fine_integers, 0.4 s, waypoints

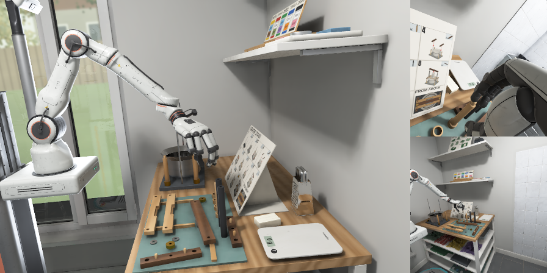R 684 -117 206, 15 -19 -97, 58 -78 24, 39, tips 21 36 176, 34 96 178, 9 97 178, -14 58 93, -30 56 85. Base. Camera 656 -1246 554, 3 98 -21, 100 -5 -8
68357,-11650,20600,27580,9204,1281,3874,2114,3644,17628,3410,9644,17757,903,9652,17770,-1436,5757,9327,-3020,5568,8487,0,0,0

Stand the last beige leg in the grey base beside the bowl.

71665,-18207,17889,26620,10215,1548,3874,2130,3640,17626,3413,9647,17754,900,9655,17767,-1444,5765,9349,-3053,5633,8400,5,11,-1
